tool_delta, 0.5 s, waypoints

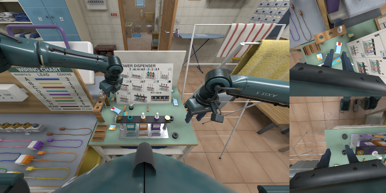R 222 380 250, 0 100 0, -98 0 -19, 46. L -196 368 412, -35 91 22, 55 1 83, 26. Base. Head 0 44. Camera 566, 0 69 72, 100 0 0

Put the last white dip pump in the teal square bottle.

R500500500 L573498549503501492500 B500500500
